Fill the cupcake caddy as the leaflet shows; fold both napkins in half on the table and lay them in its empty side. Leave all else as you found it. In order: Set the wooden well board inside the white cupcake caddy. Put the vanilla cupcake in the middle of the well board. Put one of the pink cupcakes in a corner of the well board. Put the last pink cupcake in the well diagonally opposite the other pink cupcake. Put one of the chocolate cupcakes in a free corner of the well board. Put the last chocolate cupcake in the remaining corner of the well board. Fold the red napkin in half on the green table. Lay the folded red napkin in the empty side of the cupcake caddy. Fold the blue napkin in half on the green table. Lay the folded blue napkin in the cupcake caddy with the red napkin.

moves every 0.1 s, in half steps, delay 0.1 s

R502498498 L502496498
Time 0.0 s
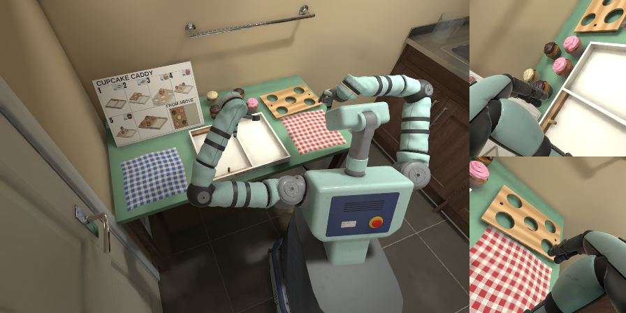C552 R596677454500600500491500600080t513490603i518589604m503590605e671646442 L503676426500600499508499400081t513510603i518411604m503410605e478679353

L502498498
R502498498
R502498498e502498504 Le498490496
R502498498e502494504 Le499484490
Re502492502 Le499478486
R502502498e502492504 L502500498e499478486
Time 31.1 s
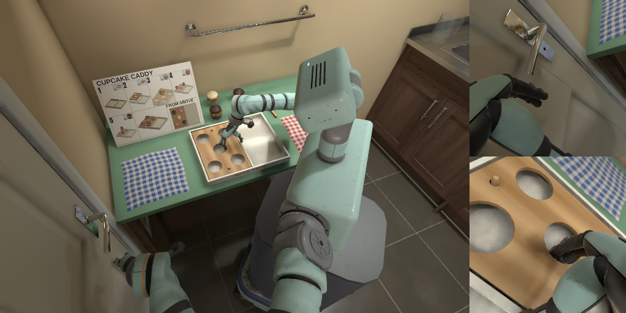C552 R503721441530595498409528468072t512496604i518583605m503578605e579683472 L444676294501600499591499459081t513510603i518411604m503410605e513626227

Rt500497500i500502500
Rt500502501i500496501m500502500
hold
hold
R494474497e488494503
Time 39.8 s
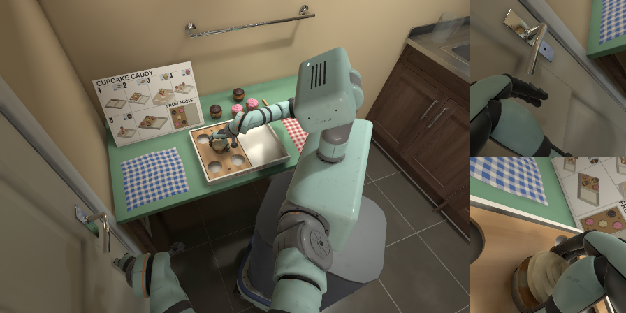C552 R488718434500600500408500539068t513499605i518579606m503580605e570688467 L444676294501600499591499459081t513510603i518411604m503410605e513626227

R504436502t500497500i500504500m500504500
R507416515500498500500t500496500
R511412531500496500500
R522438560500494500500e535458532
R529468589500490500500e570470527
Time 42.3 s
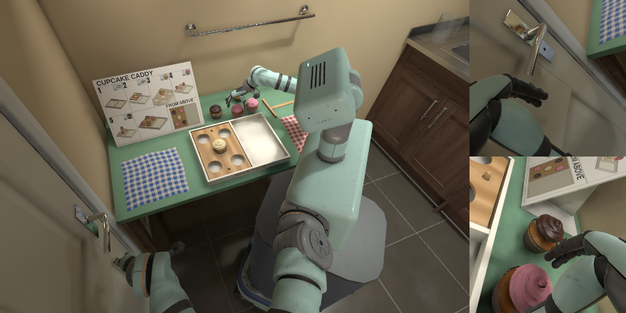C552 R506716497500600500401500514061t513502605i518576606m503576605e599679473 L444676294501600499591499459081t513510603i518411604m503410605e513627227

R502530498t500504500i500498500m500499500
R502516498t500506500i500498500m500499500
Rt500507500i500495500
Rt500508500i500495500m500496500
Rt500510500i500493500m500495500
R500494500t500511500
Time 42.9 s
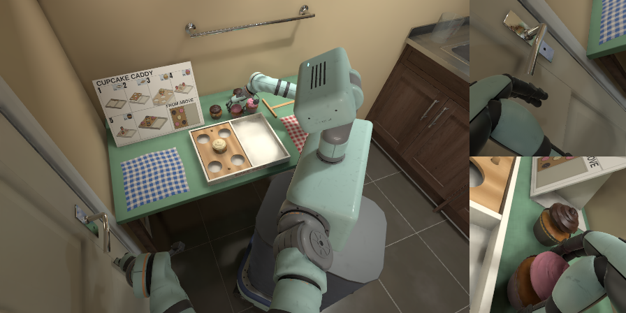C552 R506721497500600500401500514058t513504605i518575606m503575606e599681472 L444676294501600499591499459081t513510603i518411604m503410605e513627227

R500472500i500493500m500495499e498494504
R500444498t501511500
R497422488500498500500i499493500
R493416469500494500500
R480440442500488500500
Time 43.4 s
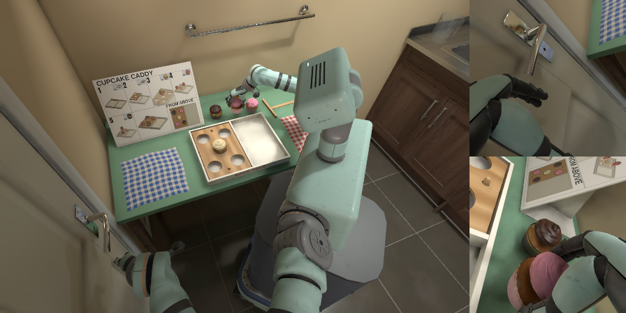C552 R505706494500600501401500512055t513505605i517573606m503573605e599674476 L444676294501600499591499459081t513510603i518411604m503410605e513627227

R470474417498484500500
R465490404498480502500e468514499
R464496400498480502500t500510500i500493500m500496500e462522496
R464498402498480500500e456520496
R467500408500482500500
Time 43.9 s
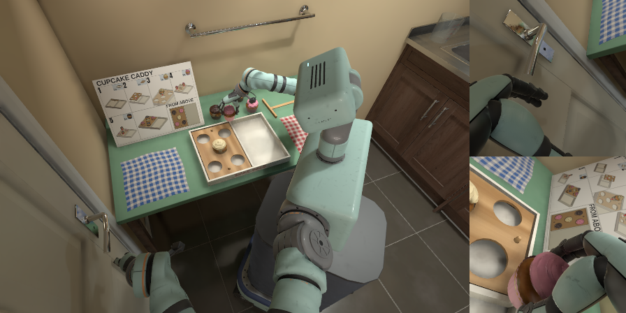C552 R496703469500600500400500495053t513507605i517572606m503572605e590676476 L444676294501600499591499459081t513510603i518411604m503410605e513627227

R478512436500486500500
R489524465
R498518484498496502500
hold
hold
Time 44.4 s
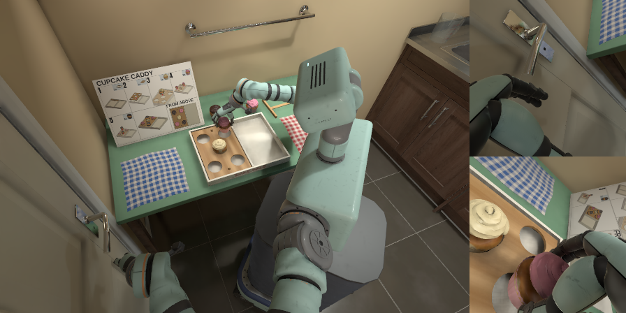C552 R492707459500600500401500488052t513507605i517571606m503572605e586680474 L444676294501600499591499459081t513510603i518411604m503410605e513626227

Rt500510499m500496500
R502500500
R502516500
R502532502t500508499
R502534502t500505500i500496500m500497500
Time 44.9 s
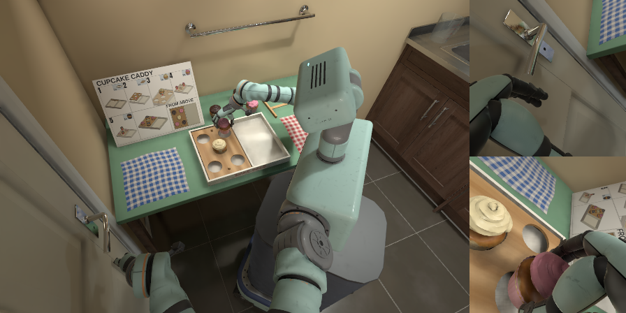C552 R492711459500600500401500488050t513508605i517571606m503571605e586682473 L444676294501600499591499459081t513510603i518411604m503410605e513626227

R502530500t500503500i500498500m500498500
R502526500t500501500i500499500m500499500
R502522500t500501500i500501500m500501500
R502510498t500499500i500502500m500502500
R502500498t500499500i500502500m500503500
